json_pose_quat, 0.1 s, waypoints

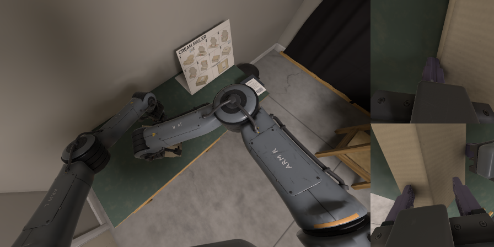R 412 80 157, 32 -5 -95, 93 -16 32, 71. L 554 82 66, 5 -2 -100, -98 18 -5, 0. Base. Head -8 68. Camera 216 -8 884, 37 -5 -93, -14 -99 0
{"right": {"position": [0.412, 0.080, 0.157], "rotation": [0.125, 0.753, 0.637, 0.106], "gripper": 0.071}, "left": {"position": [0.554, 0.082, 0.066], "rotation": [0.015, -0.639, 0.769, -0.023], "gripper": 0.000}, "base": [0.000, 0.000, 0.000], "head": [-0.140, 1.187]}

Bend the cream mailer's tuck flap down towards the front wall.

{"right": {"position": [0.430, 0.075, 0.133], "rotation": [0.089, 0.758, 0.642, 0.074], "gripper": 0.070}, "left": {"rotation": [0.016, -0.643, 0.765, -0.023]}, "head": [-0.130, 1.187]}
